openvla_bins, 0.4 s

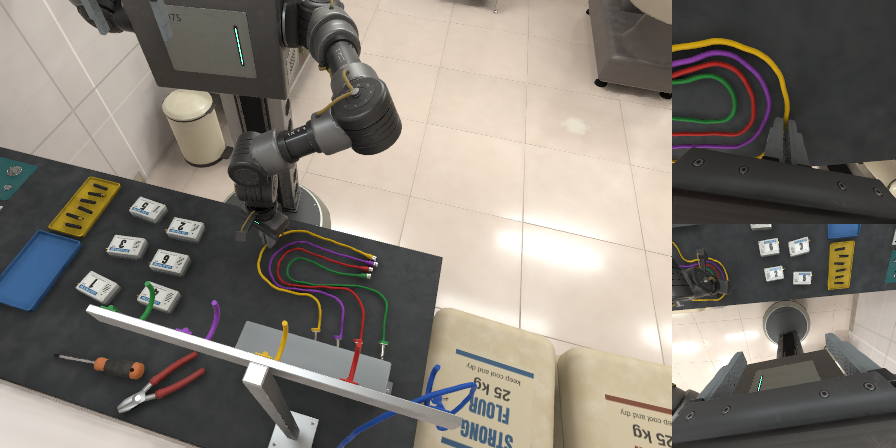R -367 -354 723, -2 55 83, -99 -12 6, 110. L -167 42 989, -3 59 81, -81 -48 33, 5. Base. Camera 879, 2 -55 -83

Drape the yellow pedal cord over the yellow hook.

128 128 128 128 128 128 255 137 117 75 98 90 100 0 128 128 128
